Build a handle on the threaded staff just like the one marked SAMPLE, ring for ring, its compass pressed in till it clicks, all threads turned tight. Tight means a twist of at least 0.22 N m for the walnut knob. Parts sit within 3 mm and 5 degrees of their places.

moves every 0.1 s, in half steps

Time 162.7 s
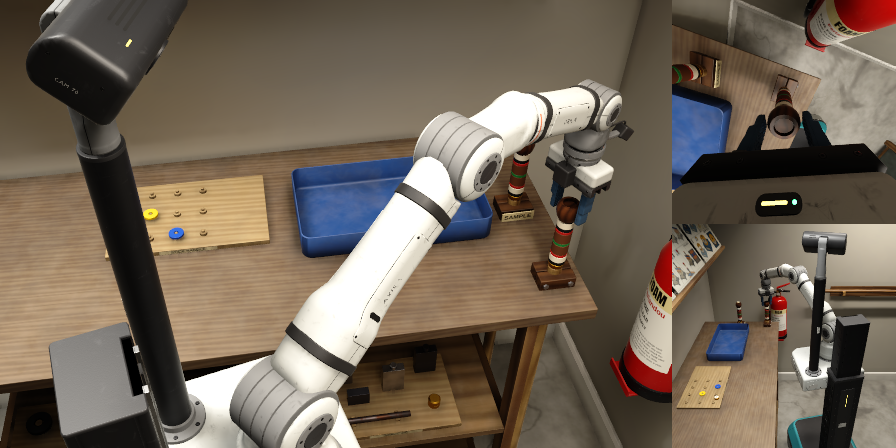C543 R600743513499600500552500414048e536660451

hold
R500498500500500500460
R500498500502500500490
R500498500502508500490
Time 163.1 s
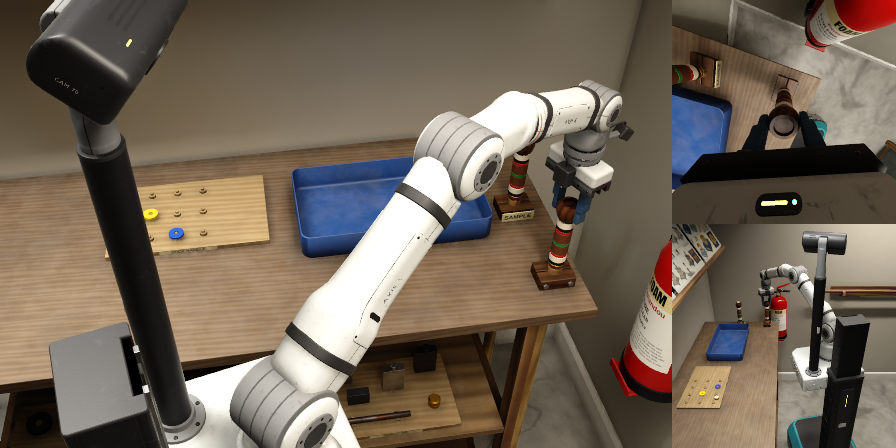C543 R600743513499600500551500414043e536660451

R500498500500546500490
R500498500500588500500
R500498500500610500500
R500500500500614500500
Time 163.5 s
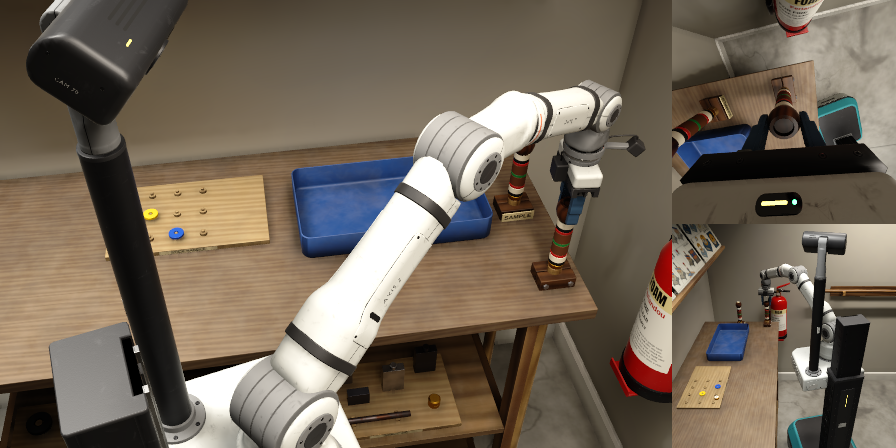C543 R600743513499600500502500400043e536659451

R500500500500616500500
R500500498500616500500
R500500498500616500500
R500500498500616500500
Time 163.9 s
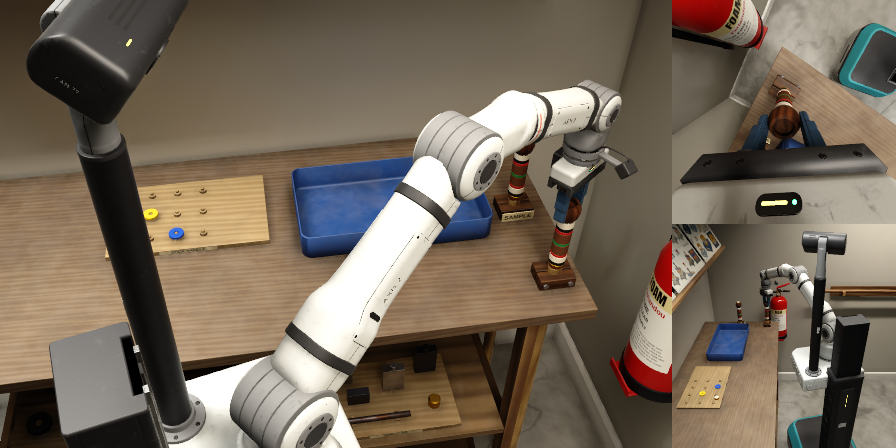C543 R600743514500600500421500439043e536659451

R500500498500616500500
R500500498500616500500
R500500498500616500500
R497500496500616502500
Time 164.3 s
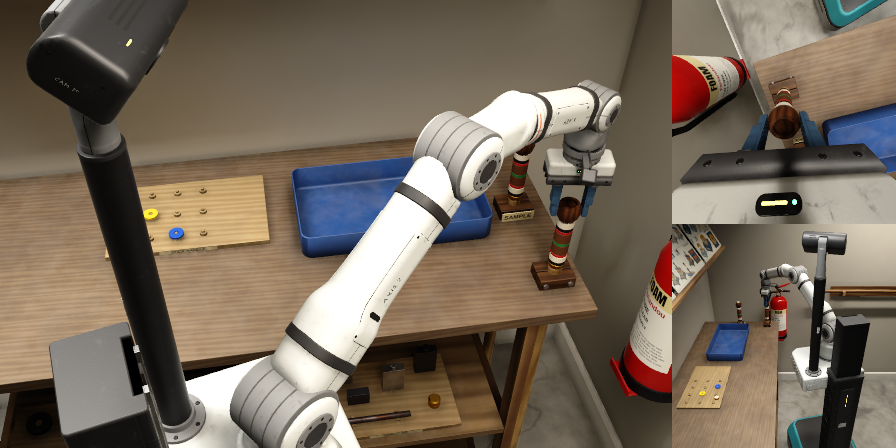C543 R601743514500600500402500517043e535659451

R497500496500616502500
R497500496498616502500
R498500498498616502500
R498500498500616500500
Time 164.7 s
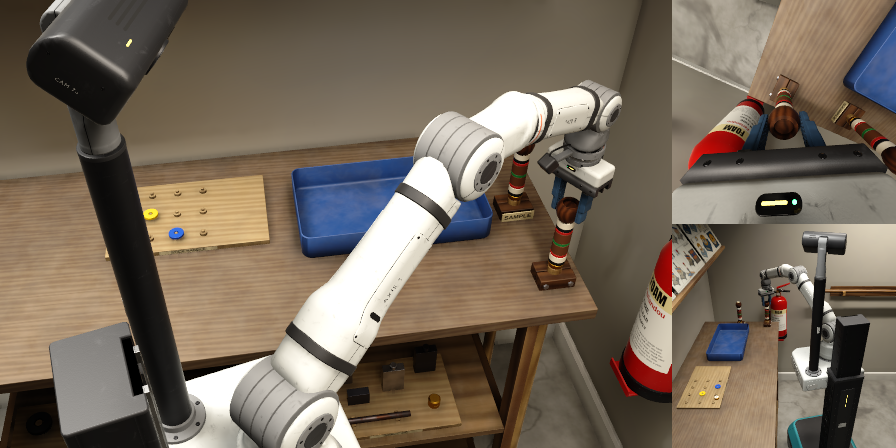C543 R600743514500600500447500585043e536660451

R498500498500616500500
R498500498500616500500
R500500500500616502500
R500500500500616500500
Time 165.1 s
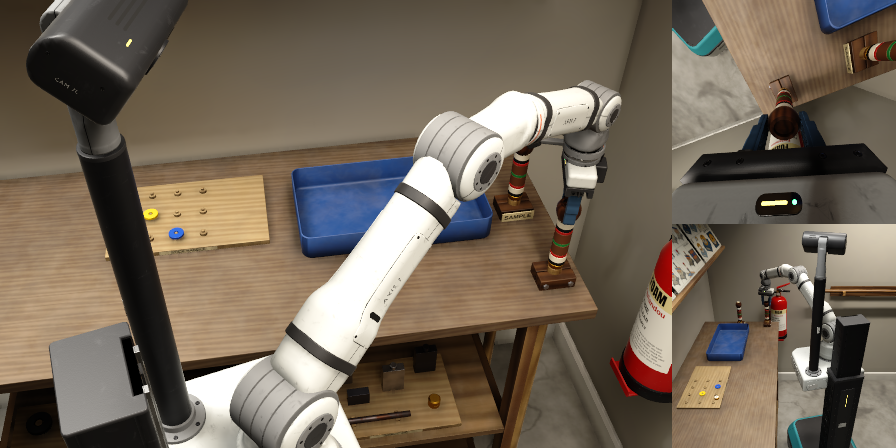C543 R600743514500600500517500599043e536660451

R500500498500616500500
R500500498500616500500
R500500498500616500500
R500500498500616500500
